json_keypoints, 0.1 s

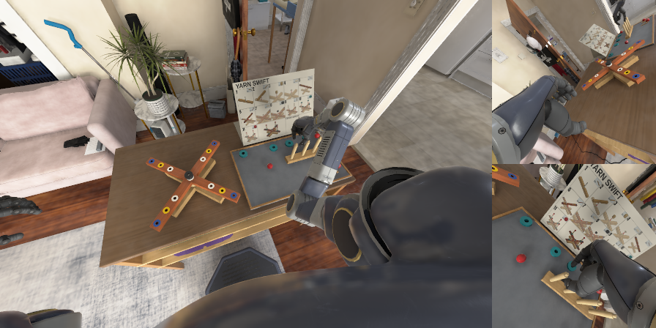R 473 -380 157, -1 0 -100, 99 17 -1, 16, tips 15 25 124, 15 68 126, 6 44 74, -9 40 66, -21 39 60. L 382 472 244, 26 -31 -91, -58 70 -41, 56, tips 15 -11 125, 21 -82 126, 4 -82 125, -13 -83 122, -27 -84 109. Base. Head -19 56. Camera 100 -22 671, 53 -18 -83, -32 -95 0
{"right": {"points": [473.8, -379.3, 277.1, 455.2, -382.7, 157.3, 490.3, -376.6, 157.0], "thumb": [14.7, 25.1, 124.4], "index": [15.5, 68.0, 125.6], "middle": [6.3, 43.6, 74.4], "ring": [-9.5, 40.0, 65.9], "little": [-21.4, 39.1, 59.6]}, "left": {"points": [350.0, 510.2, 353.8, 359.5, 499.2, 228.7, 403.8, 445.7, 260.0], "thumb": [15.0, -11.0, 124.7], "index": [21.1, -82.4, 125.7], "middle": [4.2, -82.1, 125.2], "ring": [-12.6, -82.8, 121.8], "little": [-27.0, -84.3, 109.0]}, "base": [0.0, 0.0, 0.000], "head": [-0.329, 0.976]}

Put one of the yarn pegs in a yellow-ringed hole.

{"right": {"points": [474.2, -380.2, 269.2, 455.6, -383.6, 149.4, 490.5, -377.6, 149.0], "thumb": [14.6, 24.9, 124.0], "index": [15.4, 68.4, 125.7], "middle": [6.3, 43.4, 74.7], "ring": [-9.5, 40.0, 66.0], "little": [-21.1, 38.8, 60.1]}, "left": {"points": [350.1, 509.9, 353.9, 359.7, 498.9, 228.8, 404.0, 445.4, 260.1], "thumb": [14.9, -11.1, 124.7], "index": [21.1, -82.7, 125.6], "ring": [-12.6, -83.0, 121.8], "little": [-27.0, -84.5, 109.0]}, "head": [-0.327, 0.975]}
